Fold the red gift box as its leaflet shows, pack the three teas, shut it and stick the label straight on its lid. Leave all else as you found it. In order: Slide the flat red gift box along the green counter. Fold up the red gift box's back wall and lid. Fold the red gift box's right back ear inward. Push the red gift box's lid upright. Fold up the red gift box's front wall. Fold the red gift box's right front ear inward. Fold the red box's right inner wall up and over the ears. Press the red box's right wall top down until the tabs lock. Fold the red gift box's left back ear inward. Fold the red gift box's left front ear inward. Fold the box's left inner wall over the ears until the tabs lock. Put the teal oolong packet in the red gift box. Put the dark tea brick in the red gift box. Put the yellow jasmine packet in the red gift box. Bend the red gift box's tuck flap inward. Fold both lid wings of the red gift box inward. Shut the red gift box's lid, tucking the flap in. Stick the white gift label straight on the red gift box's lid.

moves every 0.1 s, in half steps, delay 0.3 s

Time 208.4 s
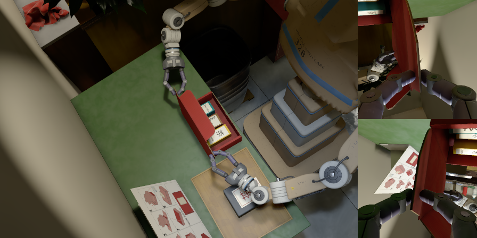C569 R445874417504537407598516511003t500490646i500510647e492835508 L483875346427512568431491428001t500508647i500490647e586838318

Rt500519489i500472482 Li500526484
R507498499500504500500t500518490i500474484 L506496501499498502500
R517500502499518497500t500518490i500474484 L514498508501484503500
R531500505498536495500i500474485 L525498518503468504500
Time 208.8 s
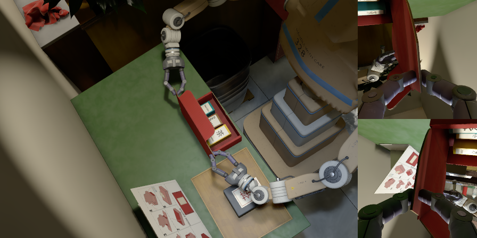C569 R445875417505537407598516511000t500492646i500507647e492835508 L483875347428512568431491428000t500507646i500493646e586838319

R538500505498544495500 L530500525503460504500
R538500502496546495500 L527500526503458504500
R534500496494546494500 L519500528504460505500
R534500491492546493500 L515500531506460506500
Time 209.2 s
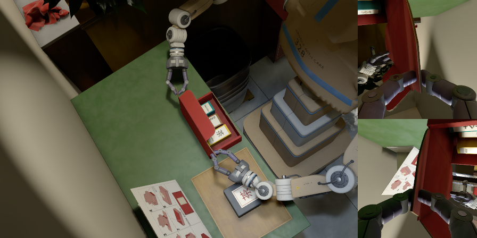C569 R448875417493537407599514498000t500493645i500506646e498841517 L485875348420511559440490421000t500507646i500493646e594839314

R536500488490544493500 L513500534506458506500
R536500488490542493500 L511500538505458507500
R533500486488540493500 L507500538507458508500e486562563
R530500482488540493500 L504502539509456509500
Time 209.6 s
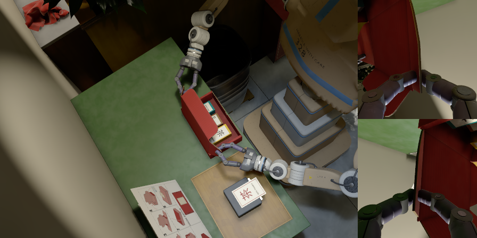C569 R454875417464536414593510465000t500493645i500506646e509850525 L489876352406507532467491406000t500507646i500493646e604847313

R528502481488538493500 L501502539509456509500
R527502480485538494500 L497504539506454510500
R525502479485538494500 L493504537506454510500
R523504478485536494500 L492502532507458508500
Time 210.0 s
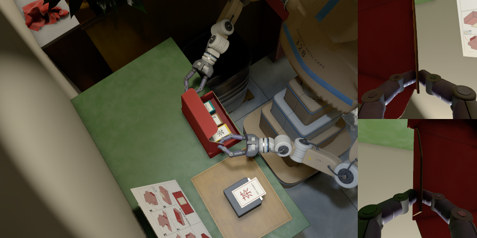C569 R458876416443532424580502441000t500493645i500507646e520862521 L490876357400503506494494400000t500507646i500493646e603860326

R517502484490522497500t500516492i500473483 L496500520504474505500
L500500509501490503500
R506500494500502500500
hold
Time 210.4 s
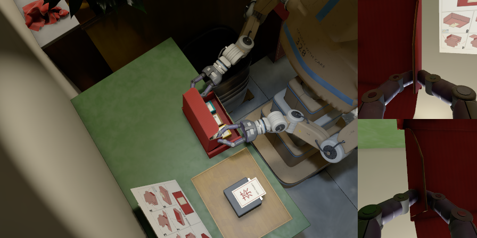C569 R463876412424528442558490419000t500494644i500507647e536876504 L489877365405496470530501405000t500506645i500493646e596870352

hold
R521516502492502514500 L515510510507506499500t500483491i500527483
R537534511483504527500 L530524521514510496500
R547548518480502537500 L540536524514512494500
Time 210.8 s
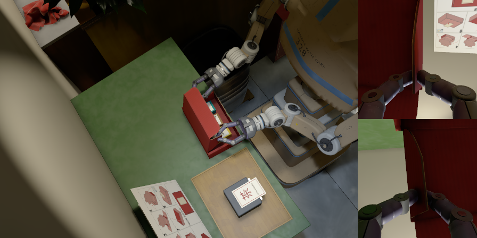C569 R463877412421527444555488417000t500494644i500507647e539877501 L489877365406495465535502406000t500506645i500492646e595871357

R544556519481498540500 L538542523515512492500
R537562520483492541500 L534546516515514485500e530502466
R530560516489488537500i500472482 L528544511512518482500
R521548511495488527500 L520532506509516484500
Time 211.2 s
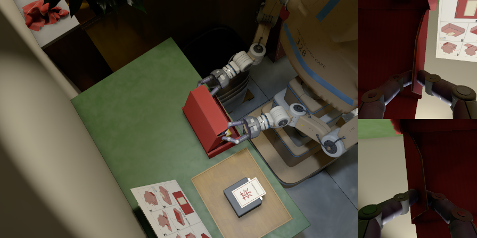C569 R469881415417507444555489417000t500494644i500507647e548878505 L495882368405500470530508405000t500506645i500492646e600873354

R513528505500492513500 L510514503503510490500
R509512500500496504500 L504502502502504496500
hold
hold
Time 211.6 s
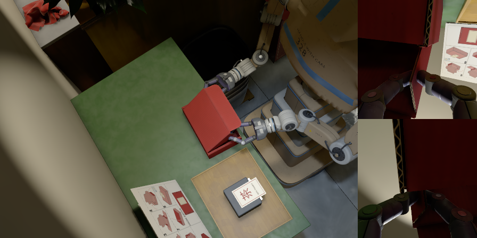C569 R475892419423480440562497421000t500494644i500507647e551878505 L501892371403514481521514403000t500506645i500492646e606873347

hold
R502498501500500500500
hold
hold
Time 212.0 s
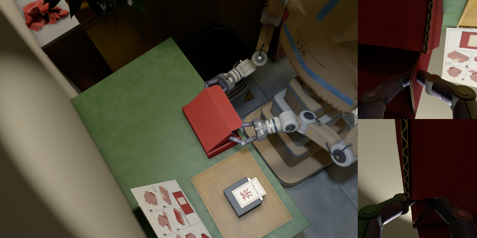C569 R475893419424477439563498422000t500494644i500507647e551878504 L501893371403516482520514403000t500506645i500492646e607872346

R505500498
R502498501500500500500
hold
R503498499
hold
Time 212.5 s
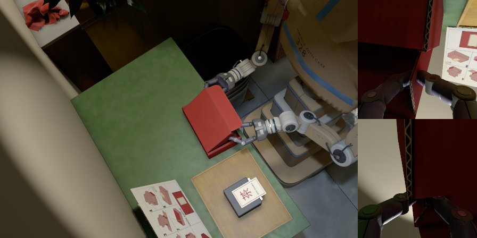C569 R475892419424477440562498422000t500494645i500507647e551878504 L501893371403515482520514403000t500506645i500492646e607872346

hold
R502498501500500500500
Lt500483492i500528483
hold
hold
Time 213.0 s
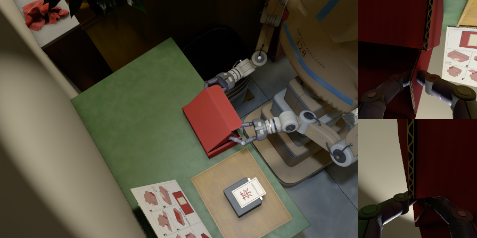C569 R475892420424476440562498422000t500494645i500507647e551878504 L501893371403515482520515403000t500506645i500492646e607872346

Rt500509496i500482490
Rt500502500i500497499
Rt500498500i500502500
Rt500496500i500504500
Rt500492500i500508500
Rt500487500i500511500
Rt500487500
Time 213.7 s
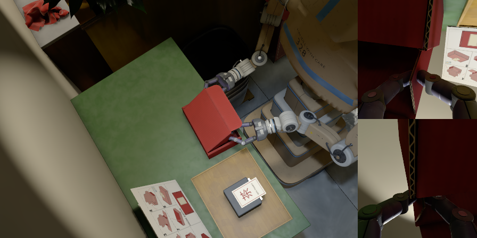C569 R475892420424476440562498422000t500492645i500509647e551878504 L501893371403515482520515403000t500506645i500492647e607872346

Rt500494501
R502496501t500500501
hold
R511502506t500502500 Li500529482
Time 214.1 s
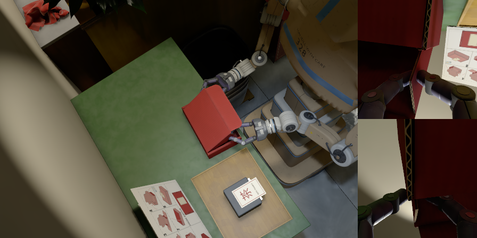C569 R475892420424477440562498422022t500479645i500518647e551878504 L501893371403515482520515403000t500506645i500492647e607872346

R533518518501498503500
R554528534498498504500
R563524548
R544506553501498494500
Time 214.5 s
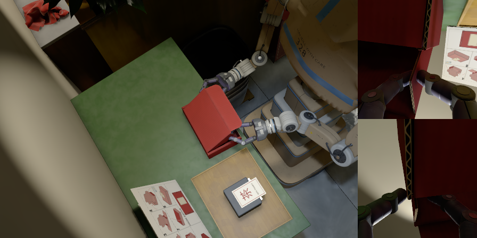C569 R476893420424477440562498422025t500479646i500520647e551878505 L501893371403515482520515403000t500506645i500492647e607872346

R489468546507490479500
R442434537509482466500
R419416529511476458500
R412410520513474455500
